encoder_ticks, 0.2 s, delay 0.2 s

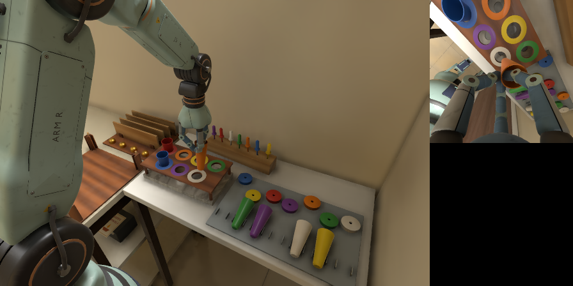R joints -13 17 109 1 50 70, 412 112 185, -6 3 -100, 54 -84 -6, 1, tips 0 -7 145, 9 5 144, -8 4 143. Torso joints 275. Base. Camera 11 -340 644, 59 55 -60, 65 -76 -5
1895,2236,3291,2059,2612,2845,1,0,-7,145,9,5,144,-8,4,143,275,0,0,2048

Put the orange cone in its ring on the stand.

1723,2239,3323,1846,2453,3248,0,0,0,141,1,-1,139,-1,0,139,275,0,0,2048
